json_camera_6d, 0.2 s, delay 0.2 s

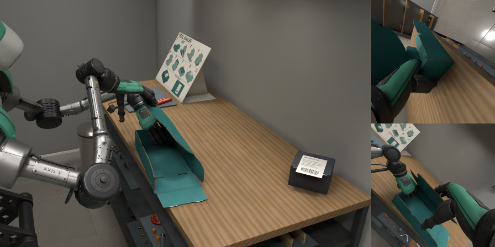R -161 -43 1195, 19 81 56, 75 -49 46, 96, tips 15 -8 124, 21 104 125, 4 102 125, -13 102 121, -28 102 104. L -112 65 1417, 41 75 53, -31 -43 85, 5, tips 15 -46 123, 21 -65 124, 4 -66 124, -12 -66 121, -27 -66 109. Base. Camera 1452, 1 -91 -42
{"right": {"position": [-0.161, -0.043, 1.195], "rotation": [-0.640, -0.329, 0.694, 0.745, -0.486, 0.457], "gripper": 0.096, "thumb": [0.015, -0.008, 0.124], "index": [0.021, 0.104, 0.125], "middle": [0.004, 0.102, 0.125], "ring": [-0.013, 0.102, 0.121], "little": [-0.028, 0.102, 0.104]}, "left": {"position": [-0.112, 0.065, 1.417], "rotation": [-0.860, 0.508, -0.055, -0.309, -0.431, 0.848], "gripper": 0.005, "thumb": [0.015, -0.046, 0.123], "index": [0.021, -0.065, 0.124], "middle": [0.004, -0.066, 0.124], "ring": [-0.012, -0.066, 0.121], "little": [-0.027, -0.066, 0.109]}, "base": [0.000, 0.000, 0.000]}

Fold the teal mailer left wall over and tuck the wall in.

{"right": {"position": [-0.176, -0.029, 1.197], "rotation": [-0.640, -0.327, 0.696, 0.747, -0.479, 0.462], "gripper": 0.093, "thumb": [0.015, -0.008, 0.124], "index": [0.022, 0.101, 0.126], "middle": [0.004, 0.103, 0.125], "ring": [-0.013, 0.102, 0.121], "little": [-0.028, 0.103, 0.104]}, "left": {"position": [-0.111, 0.069, 1.420], "rotation": [-0.861, 0.505, -0.058, -0.311, -0.433, 0.846], "gripper": 0.000, "thumb": [0.015, -0.054, 0.120], "index": [0.021, -0.061, 0.124], "middle": [0.004, -0.065, 0.123], "ring": [-0.012, -0.064, 0.121], "little": [-0.027, -0.066, 0.109]}, "base": [0.000, 0.000, 0.000]}
